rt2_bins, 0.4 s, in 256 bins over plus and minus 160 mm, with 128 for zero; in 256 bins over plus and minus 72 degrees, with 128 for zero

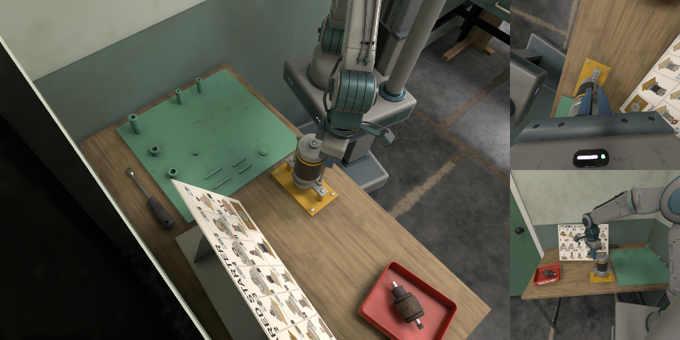R 331 370 183, 0 0 -100, 76 65 0, 9. Camera 701 711 910, -24 -46 -86, -90 44 1

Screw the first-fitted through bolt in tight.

0 131 129 128 128 128 68 255
